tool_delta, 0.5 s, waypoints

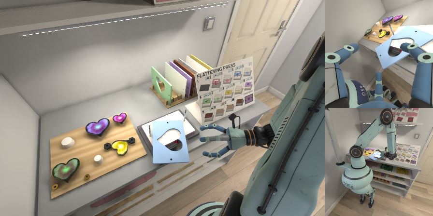R 170 538 333, -96 28 9, 29 85 44, 101, tips 0 -58 147, 53 31 146, -49 28 146. Base. Head -27 46. Camera 1561, 0 72 69, 100 0 0

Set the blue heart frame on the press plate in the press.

R486471536487444445498t500501500i498499500m500500500 E500501
